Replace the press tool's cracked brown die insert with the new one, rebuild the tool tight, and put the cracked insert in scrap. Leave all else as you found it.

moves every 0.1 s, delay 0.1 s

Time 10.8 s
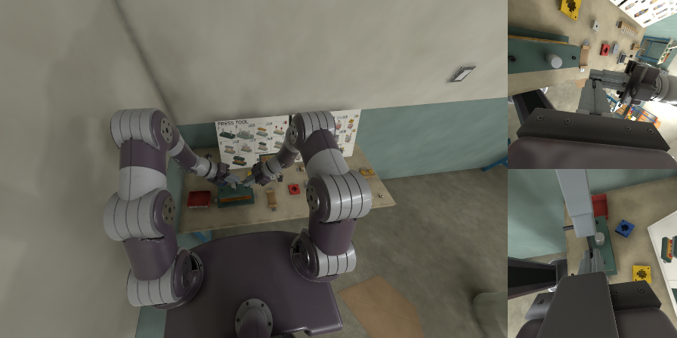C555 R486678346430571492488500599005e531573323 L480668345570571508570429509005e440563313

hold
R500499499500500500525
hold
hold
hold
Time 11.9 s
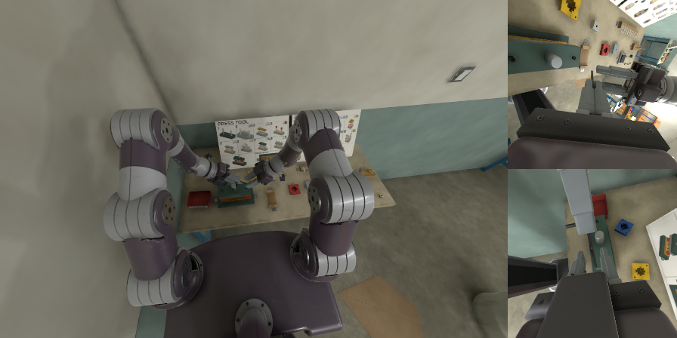C555 R493673347431572492494505600030e535569321 L480668345570571508570429509005e440563313

R525493505472531489500 L500491499
R520501505468537487500 L500484499502502500500
R517505505467541486500 L501483500510511503500
R516506504469543487500 L501488500519521506500
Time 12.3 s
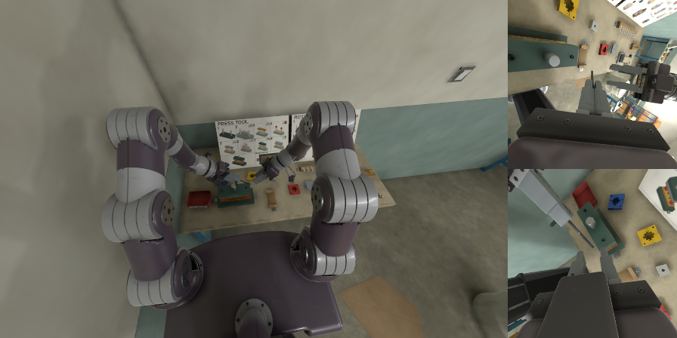C555 R501672349438578493539539584030e537564321 L480664345570571508571429505005e440560310

R517507504470544487500 L502493500528531509500
R517507504472544487500 L503496500533538510500
R516506504474545487500 L503498501533541511500
R516506504475547487500 L502499501533542511500
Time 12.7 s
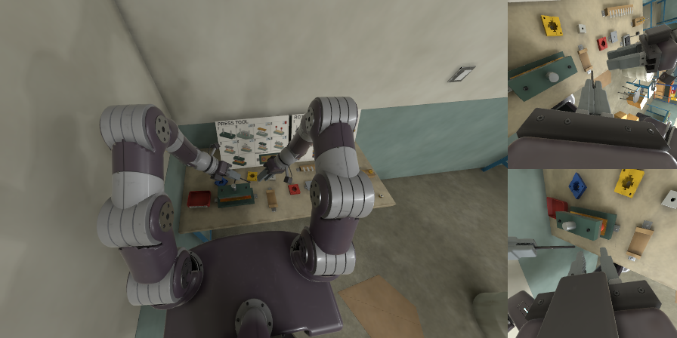C555 R509675351451587494586550512030e538563322 L481662346563577506562454436005e444557307

R516506504476547488500 L502500501532543511500
R516506504478548488500 L502500500532544511500
R516506504480549488500 L502499500530545511500
R516506504481550488500 L502499500529546511500
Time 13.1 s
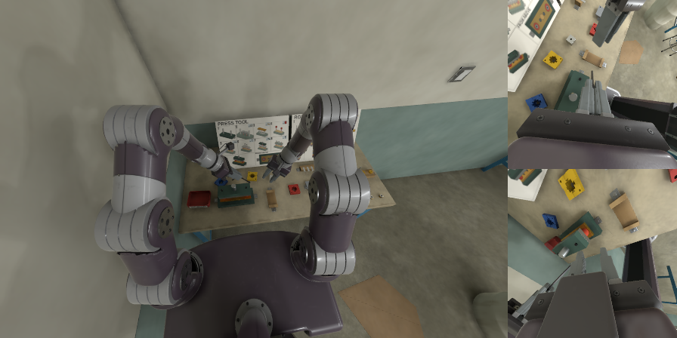C555 R515678353461592495579531447030e538562324 L482662346556583506518495402005e447556304

R517506504483551489500 L502500501528547510500
R517505504485551489500 L502500500526547510500
R516505504487551489500 L502500500525547510500
R516505504488552488500e498500501 L502500500525549510500e508497500
